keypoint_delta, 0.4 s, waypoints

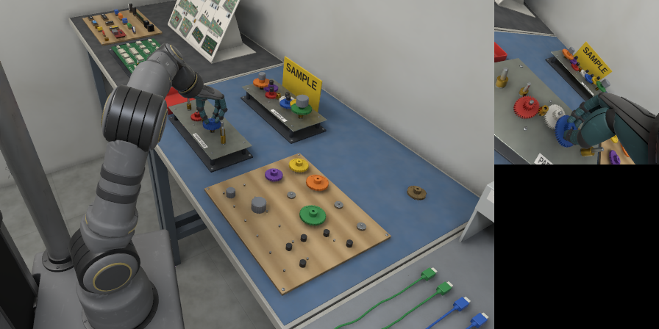R -86 595 904, 0 100 0, 89 0 45, 10, tips 13 27 105, 20 49 106, 6 51 106. Base. Camera 669, 1 64 77, 100 -1 0

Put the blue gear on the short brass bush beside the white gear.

R501510500495500498503500502t500499500i500501500m500501500 B500500500
